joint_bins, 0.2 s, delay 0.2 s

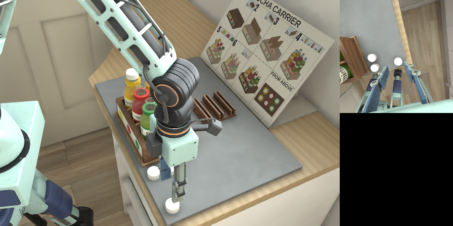R joints -17 23 -37 120 20 44 -51, 416 -103 101, -1 1 -100, 31 -95 -1, 52. Torso joints 400. Base. Camera 355 -557 738, 9 73 -68, 99 -12 0

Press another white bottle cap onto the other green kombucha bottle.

130 131 130 129 131 125 126 97 128 128 128 128
